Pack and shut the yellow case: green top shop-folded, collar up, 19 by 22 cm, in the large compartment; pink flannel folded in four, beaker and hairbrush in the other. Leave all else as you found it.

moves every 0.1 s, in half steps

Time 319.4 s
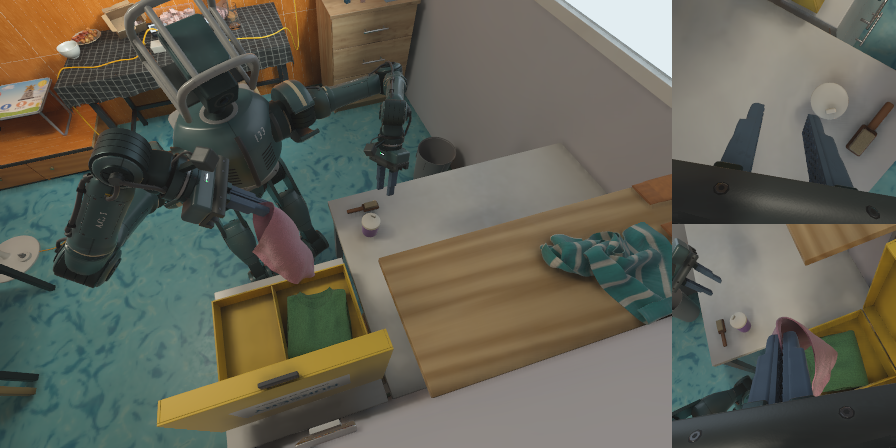C560 R465612324570571509513500401002e378629307 L529679379496589455446536576035e538655475

hold
hold
hold
hold
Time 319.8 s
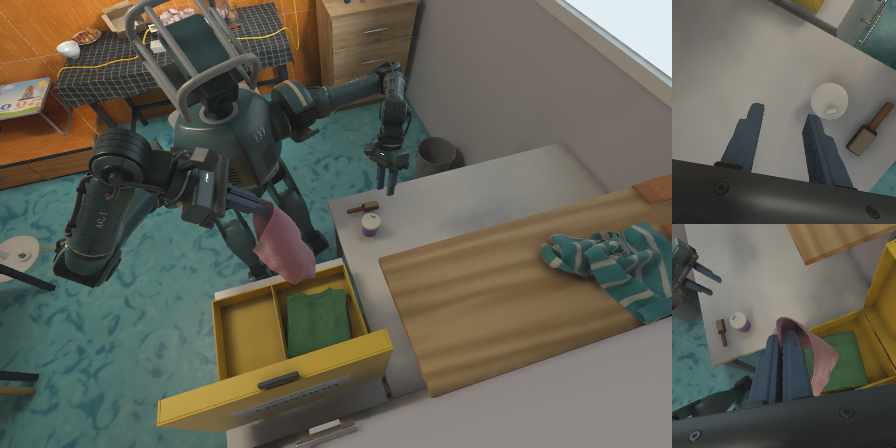C560 R465612324570571509513500401002e378629307 L529679379496589455446536576035e538655475

hold
hold
hold
hold
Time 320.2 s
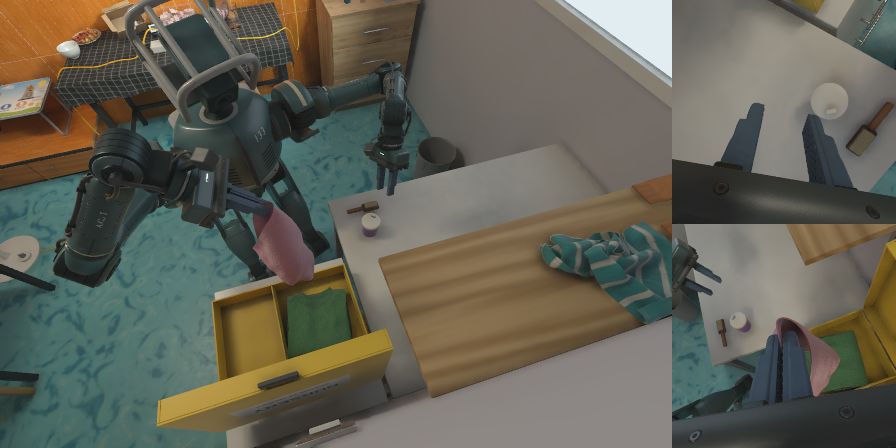C560 R465612324570571509513500401002e378629307 L529679379496589455446536576035e538655475

hold
hold
B499500499
B491503490
B478508474
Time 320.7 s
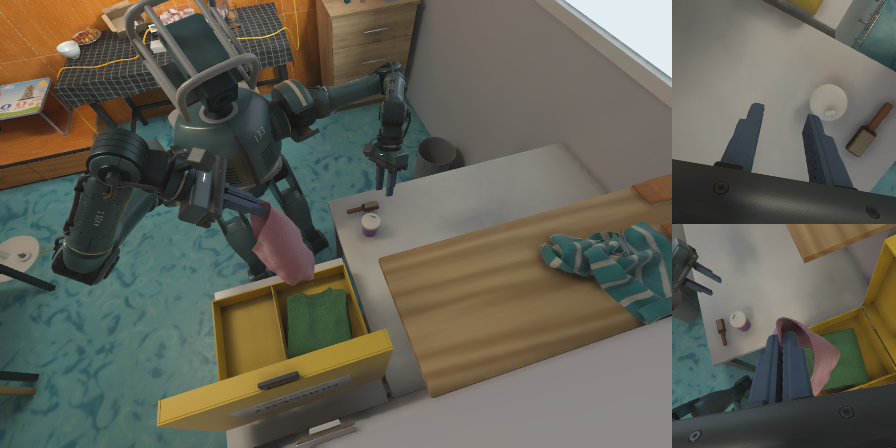C560 R462612325570571508510500401002e376629309 L528679379495589455448536577035e538655475

B464514459
R497496505 B455518449
B453519447
B458516452
